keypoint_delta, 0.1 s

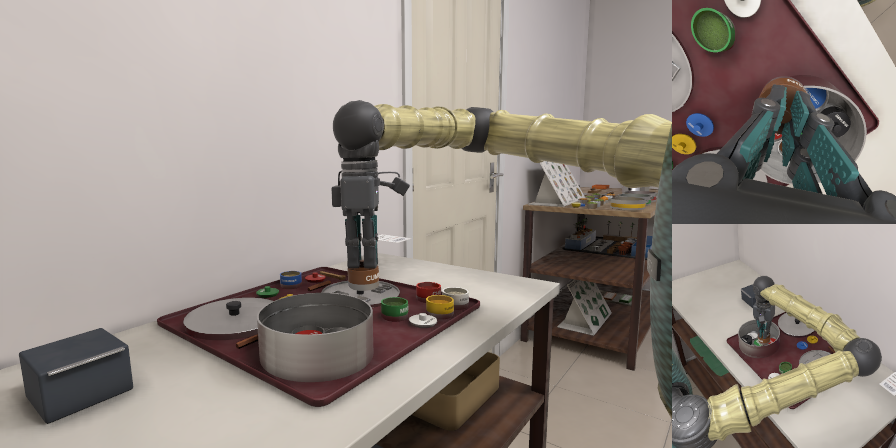R 41 196 777, 1 100 0, -22 0 -98, 9. Base. Camera 361, -1 17 99, 100 4 0

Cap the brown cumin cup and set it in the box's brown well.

R453490491496501491500501508 B500500500
